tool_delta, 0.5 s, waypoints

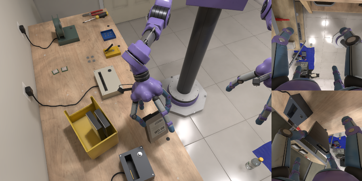R 74 726 384, 29 85 -45, 84 0 53, 95, tips 0 -56 178, 116 0 177, -1 58 179, -116 0 177. L 464 610 408, 2 100 0, -94 2 35, 195, tips 0 110 179, 110 0 179, 0 -110 179, -110 0 179. Camera 1787, -1 81 58, 100 1 0

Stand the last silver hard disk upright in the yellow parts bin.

R495438396502468502485t500520494i500500500m499468490r500500499 L499500499501500502500
